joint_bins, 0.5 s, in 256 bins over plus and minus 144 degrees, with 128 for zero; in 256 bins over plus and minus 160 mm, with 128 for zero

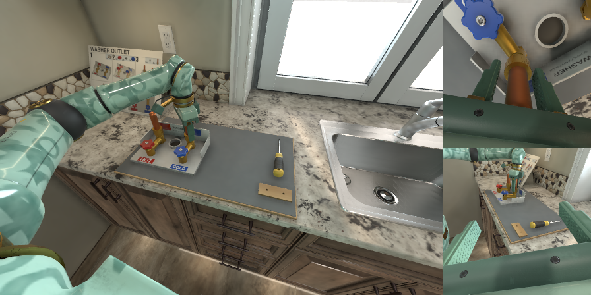R joints 3 40 40 125 -83 100 -90, 340 -293 266, 30 95 -7, 91 -27 31, 110. L joints 83 50 -71 88 -141 121 134, 529 315 94, 1 0 -100, 65 76 0, 44. Torso joints 343. Base. Camera 141 31 470, 67 27 -69, 38 -93 0

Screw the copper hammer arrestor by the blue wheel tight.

128 128 128 128 128 128 128 255 129 128 126 128 130 127 119 10 128 128 128 128
